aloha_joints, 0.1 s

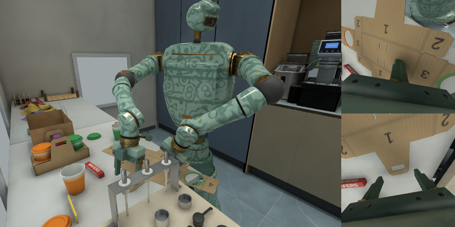R joints 84 2 -103 53 100 -78 79, 592 -32 45, 18 -2 -98, 2 100 -1, 84. L joints 87 26 -120 95 100 -35 74, 434 33 15, 0 -48 -88, 1 88 -48, 0. Torso joints 340. Base. Camera 967 355 456, -83 -46 -32, -49 87 1
[1.523, 0.456, -2.090, 1.664, 1.737, -0.618, 1.285, 0.00, 1.463, 0.042, -1.805, 0.920, 1.754, -1.357, 1.374, 0.76, 0.340, 0.000, 0.000, 0.000]

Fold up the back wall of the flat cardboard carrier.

[1.503, 0.442, -2.093, 1.638, 1.733, -0.612, 1.275, 0.00, 1.424, 0.014, -1.795, 0.845, 1.733, -1.319, 1.309, 0.76, 0.340, 0.000, 0.000, 0.000]
